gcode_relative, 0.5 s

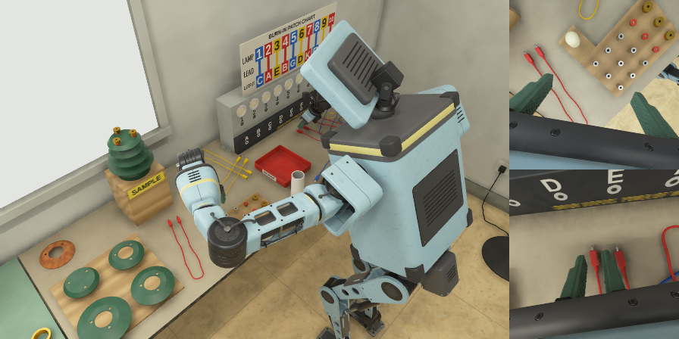R 631 -261 50, 50 8 -86, 17 -99 0, 22. L 440 434 207, 12 -20 -97, -85 -53 1, 110. Base. Camera -359 894 1163, 56 -48 -68, -67 -74 -3

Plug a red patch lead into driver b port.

T1 G91 G1 X0.3 Y2.0 Z-30.3 A0.0 B0.1 C-1.4 S21.8
